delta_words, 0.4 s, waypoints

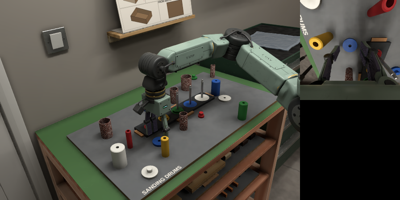R -9 525 719, 1 100 0, -64 0 76, 58. Base. Camera 579, -4 48 88, 100 7 0

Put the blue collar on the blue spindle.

R right 1 down 13 tipaway 0 B500500500
